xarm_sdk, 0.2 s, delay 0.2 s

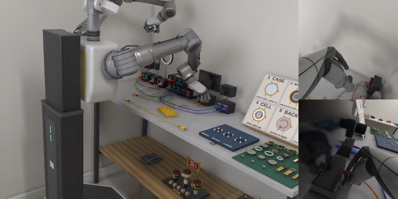R 738 -157 29, 37 0 -93, 0 -100 0, 0, tips 18 39 122, 19 60 123, 7 49 68, -11 46 60. L 647 279 397, 41 42 -81, 72 -70 0, 9, tips 17 -33 122, 18 -70 122, 7 -47 80, -11 -43 71. Base. Camera -717 -1392 655, 60 73 -32, 78 -62 6
right.set_servo_cartesian([737.6, -156.9, 29.0, -179.9, -21.9, -0.3])
right.set_gripper_position(0)
right.move_thumb(17.8, 39.4, 122.3)
right.move_index(19.3, 60.4, 123.2)
right.move_middle(7.3, 48.9, 67.6)
right.move_ring(-11.2, 46.3, 60.4)
left.set_servo_cartesian([647.3, 278.9, 396.6, 180.0, -35.5, 45.8])
left.set_gripper_position(77)
left.move_thumb(16.8, -32.7, 121.5)
left.move_index(18.2, -69.6, 122.3)
left.move_middle(7.1, -46.8, 79.7)
left.move_ring(-10.9, -43.4, 70.6)
base.move(0.0, 0.0, 0.0)

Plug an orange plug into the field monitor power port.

right.set_servo_cartesian([723.5, -157.7, 50.8, -179.9, -21.8, -0.3])
right.set_gripper_position(32)
right.move_thumb(16.7, 35.5, 122.4)
right.move_index(18.2, 65.5, 123.3)
right.move_middle(7.3, 48.9, 67.7)
left.set_servo_cartesian([635.7, 269.4, 366.3, 180.0, -35.4, 50.6])
left.set_gripper_position(90)
left.move_thumb(16.3, -31.1, 122.3)
left.move_index(17.7, -70.2, 123.5)
left.move_middle(6.1, -46.8, 80.1)
left.move_ring(-10.9, -43.2, 71.9)
